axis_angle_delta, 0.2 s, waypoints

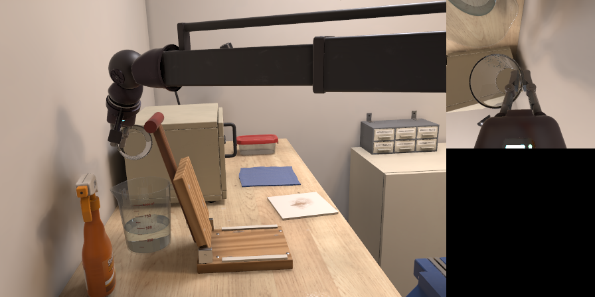R 962 -522 241, 32 -47 -82, 95 20 25, 6. Camera 722 331 434, 0 -97 -25, -100 1 -5

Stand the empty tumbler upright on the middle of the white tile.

position: -0.2 -1.1 -1.4; rotation: 0.95 0.29 -0.11 9.4; gripper: 0.0
